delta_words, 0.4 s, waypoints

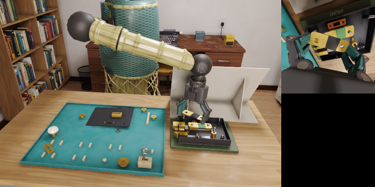R 220 549 810, -4 100 -4, 78 1 -62, 100. Base. Camera 641, 0 48 88, 100 0 0

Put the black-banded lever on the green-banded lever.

R right 25 up 1 near 5 tipaway 2 ccw 17 tipright 1 close 10 B500500500
